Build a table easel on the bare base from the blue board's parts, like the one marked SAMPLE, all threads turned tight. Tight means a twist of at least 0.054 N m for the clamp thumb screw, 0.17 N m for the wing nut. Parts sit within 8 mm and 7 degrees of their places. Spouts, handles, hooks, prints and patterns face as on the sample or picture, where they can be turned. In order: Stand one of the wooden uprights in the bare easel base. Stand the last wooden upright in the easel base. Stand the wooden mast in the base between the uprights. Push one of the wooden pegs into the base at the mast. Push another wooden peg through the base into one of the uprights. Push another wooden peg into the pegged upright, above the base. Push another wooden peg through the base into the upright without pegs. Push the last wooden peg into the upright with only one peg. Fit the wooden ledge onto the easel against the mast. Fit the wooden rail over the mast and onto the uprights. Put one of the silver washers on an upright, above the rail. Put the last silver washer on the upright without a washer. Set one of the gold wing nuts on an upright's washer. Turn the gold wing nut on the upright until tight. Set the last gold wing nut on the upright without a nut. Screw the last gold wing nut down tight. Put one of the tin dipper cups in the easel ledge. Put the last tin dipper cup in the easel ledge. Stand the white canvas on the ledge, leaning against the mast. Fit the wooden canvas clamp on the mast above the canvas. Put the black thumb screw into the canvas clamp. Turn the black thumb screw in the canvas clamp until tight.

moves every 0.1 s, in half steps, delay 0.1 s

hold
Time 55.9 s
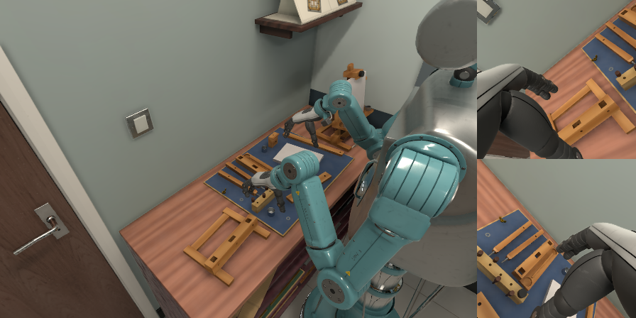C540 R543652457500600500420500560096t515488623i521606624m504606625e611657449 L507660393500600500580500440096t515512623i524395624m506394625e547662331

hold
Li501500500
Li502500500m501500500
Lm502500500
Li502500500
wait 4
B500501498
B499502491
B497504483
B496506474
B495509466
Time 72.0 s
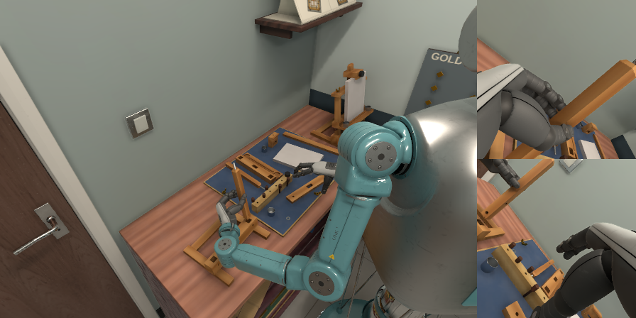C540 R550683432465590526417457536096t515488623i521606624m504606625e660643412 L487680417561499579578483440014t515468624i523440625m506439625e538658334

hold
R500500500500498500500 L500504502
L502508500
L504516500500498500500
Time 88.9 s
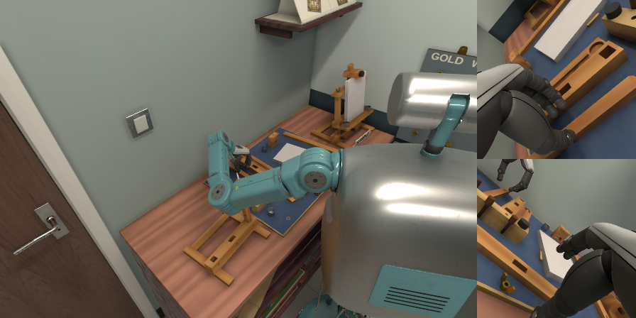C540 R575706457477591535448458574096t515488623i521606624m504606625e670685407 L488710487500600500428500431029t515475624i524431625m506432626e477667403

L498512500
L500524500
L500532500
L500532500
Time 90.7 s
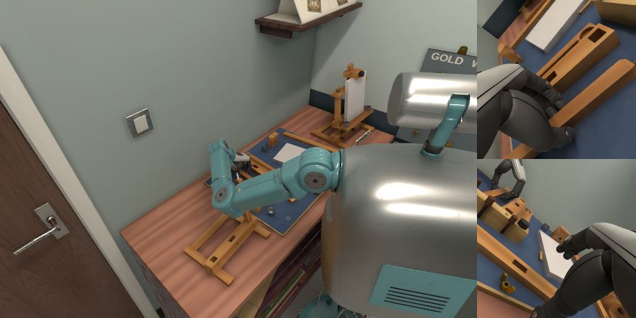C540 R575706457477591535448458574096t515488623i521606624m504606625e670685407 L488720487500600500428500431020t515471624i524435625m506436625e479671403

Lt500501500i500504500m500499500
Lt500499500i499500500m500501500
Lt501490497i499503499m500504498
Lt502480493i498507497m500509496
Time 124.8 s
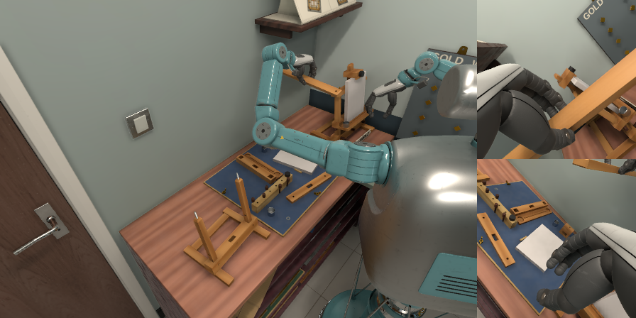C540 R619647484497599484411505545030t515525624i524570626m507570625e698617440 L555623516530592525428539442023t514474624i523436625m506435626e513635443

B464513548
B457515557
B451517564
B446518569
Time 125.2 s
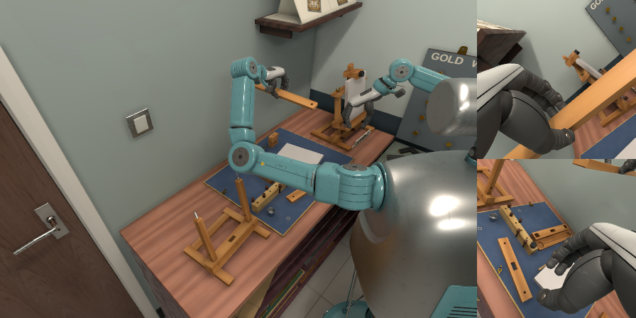C540 R591647466500599483405505531030t515525624i524570626m507570625e678617436 L522623488526592529438539432023t514474624i523436625m506435626e495635412

B443519574
B442519577
B442519577
B442519576
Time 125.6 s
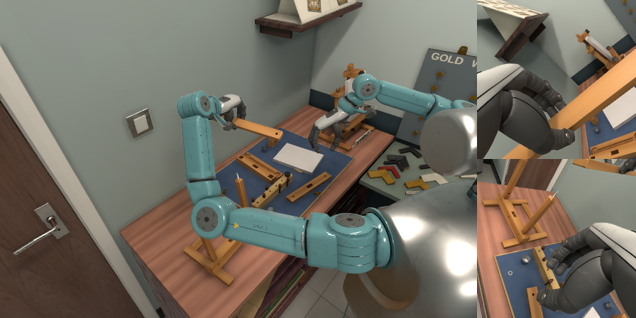C540 R555647432504599484400506508030t515525624i524570626m507570625e648617423 L483623438519592535456540420023t514474624i523436625m506435626e474635359

B444519573
B447518569
B452516563
B457514556
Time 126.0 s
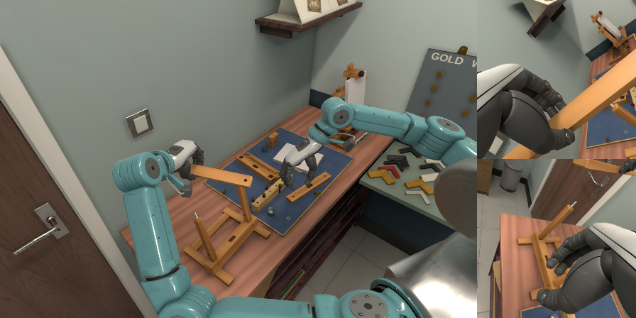C540 R529647392508599486401506486030t515525624i524570626m507570625e621617404 L458622382511592538474540412023t514474624i523436625m506435626e466635302

B464513548
Lt503475492 B472511538
B480508527
B488504516
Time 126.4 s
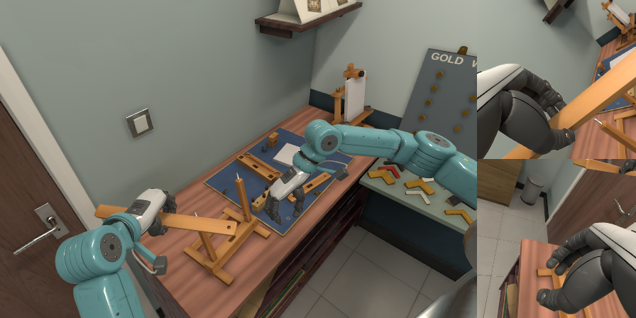C540 R518647365509599487404506473030t515525624i524570626m507570625e606617388 L449622345506592540486540409023t514474624i523436625m506435626e469635264

hold
hold
hold
hold
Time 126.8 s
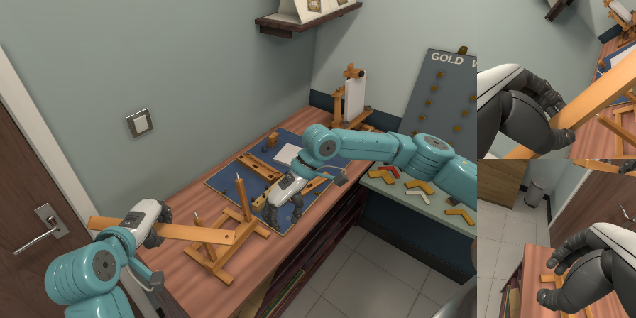C540 R517647363509599487404505471030t515525624i524570626m507570625e604617385 L449623342505592539488539409023t514474624i523436625m506435626e470635257

hold
hold
hold
hold
Lt504475492m499512495
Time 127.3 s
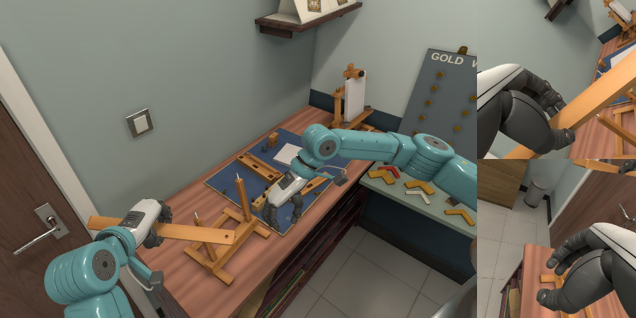C540 R517647362509599487404505471030t515525624i524570626m507570625e604617385 L448622341505592539488539409023t514474624i523436625m506435626e470635257

hold
hold
R502506506502502500500 L508496504500502504500
R505516512504506502500 L519492509502504508500
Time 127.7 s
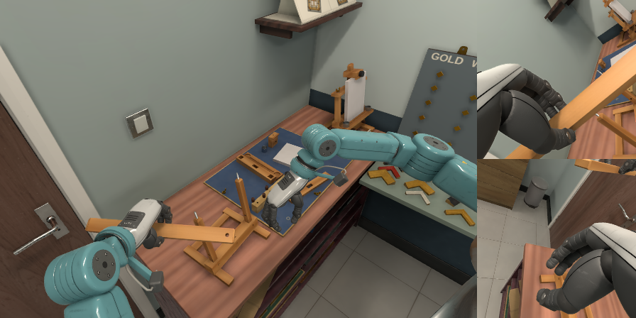C540 R517647362509599487404505471030t515525624i524570626m507570625e604617385 L449622341505592539488539409023t515474624i523436625m506436625e470635257

R510534527508512502500 L537482518503508516500
R514552541512518503500 L556474527505514522500
R519566553514522505500 L570468532506518528500
R519572557516524505500 L576466536508518532500
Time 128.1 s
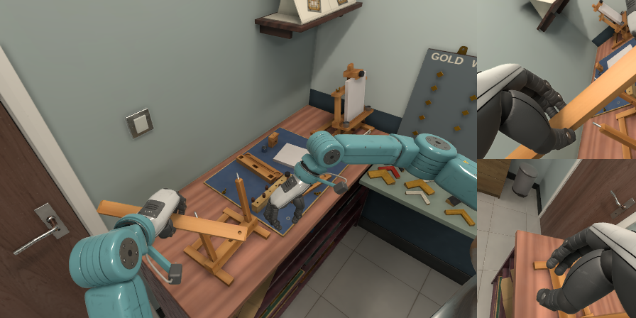C540 R520655369507600493402505482030t515525624i524570626m507570625e608620388 L457618346496591542476540411023t515474624i523436625m506436625e470635259

R520574559516526505500 L578466535508520532500
R520576559518526505500e535518518 L576466534508520532500
R522576559518526505500 L576466534506520532500
R522574559518526505500 L576466536508518532500
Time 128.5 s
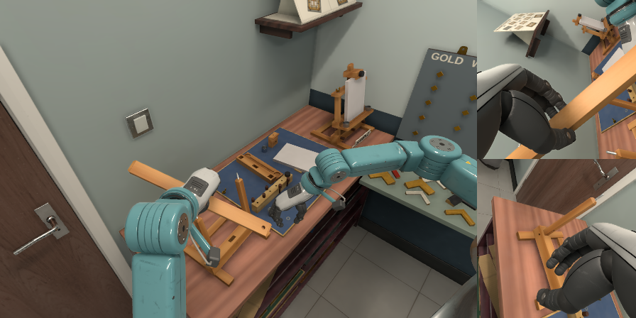C540 R524671382503600505400503501030t515525624i524570626m507570625e617625393 L473611353481586548455536418023t515474624i523436625m506436625e469633266

R522576559518526505500 L576468536508518532500
R520574559518526503500 L574468536508520532500
R517562549514522503500 L574468534506520532500
R512546535510516503500 L576468534508518532500
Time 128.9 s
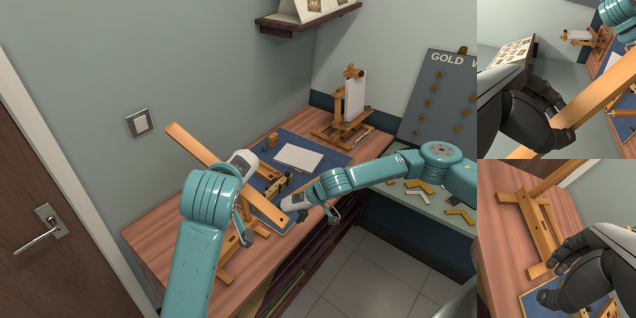C540 R528687395502599517402499520030t515525624i524570626m507570625e622631395 L489604361469577556436527428023t515474624i523436625m506436625e471629277

R509526519506508502500 L572472534508518530500
R502508508 L566480532508516530500
R500502502502500500500 L548506531508510530500
L526540529510502525500
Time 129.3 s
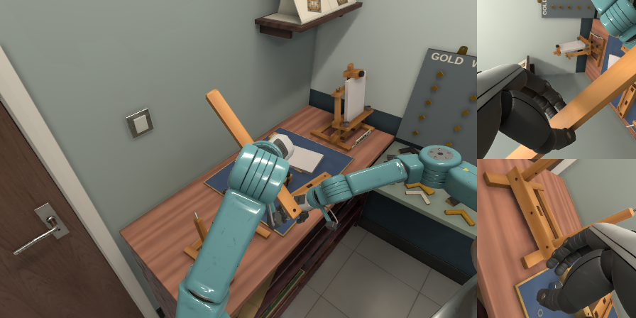C540 R529692399502598521403497525030t515525624i524570626m507570625e623635395 L503598368460565564424514437023t515474624i523436625m506436625e474623288

L502574526511496521500
L487596525513490521500
L481606523513488521500
L479608523513486521500
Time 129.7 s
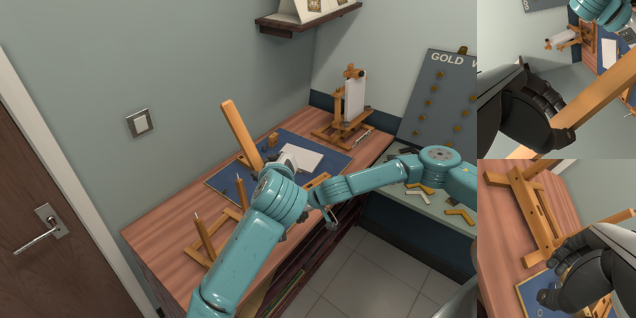C540 R529692399502598521403497525030t515525624i524570626m507570625e623635395 L503614374446552567425507434023t515474624i523436625m506436625e474632287

L479608523513486519500
L479608525513488519500
L479608525513488521500t502475492
L479608523513486521500
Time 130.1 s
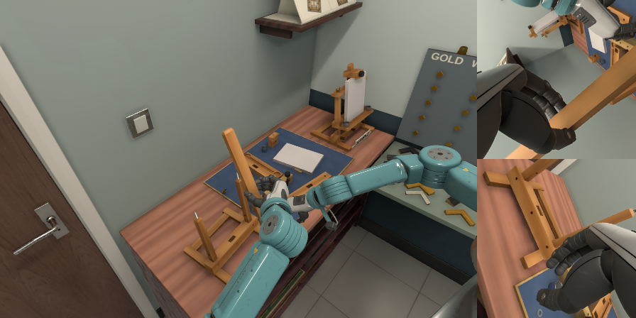C540 R529692399502598521403497525030t515525624i524570626m507570625e623635395 L498637380434537565431503428023t515474624i523436625m506436625e474648281

L479606525513486521500
L476602528513486519500e529568486
L460586536509490515500
L441562548505496510500
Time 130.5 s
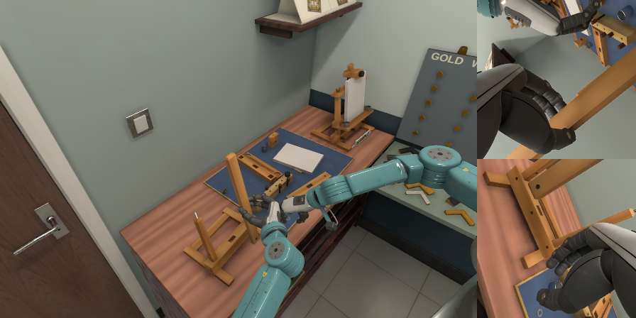C540 R529692399502598521403497525030t515525624i524570626m507570625e623635395 L492659385424521561438501422023t515474624i523436625m506436625e480663277

L429544554
L425536557
L439526548
L456514533
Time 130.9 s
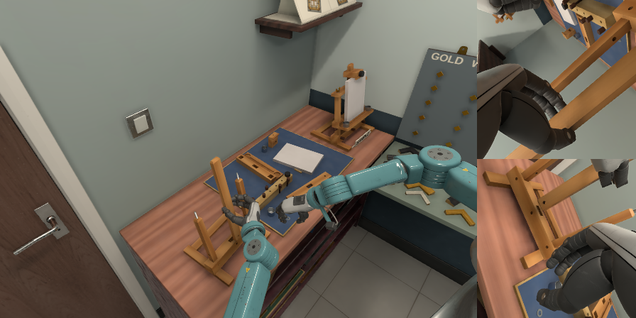C540 R529692399502598521403497525030t515525624i524570626m507570625e623635395 L478668396422518560439500421023t515474624i523436625m506436625e482666279

L477504515
hold
L498498500
hold
hold
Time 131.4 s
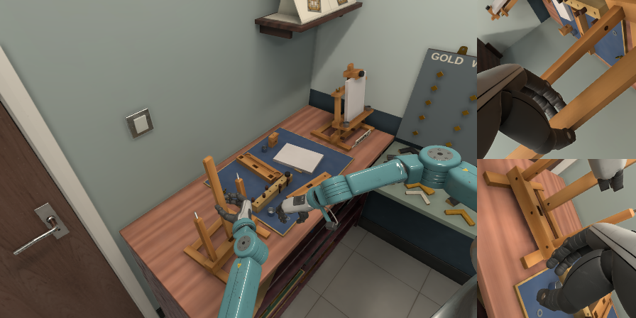C540 R529692399502598521403497525030t515525624i524570626m507570625e623635395 L474670400422518561438500421023t515474624i523436625m506436625e483666281

L500500500
Lt501475492m500511495
L500504500
L502510500
L504518500
L504522500
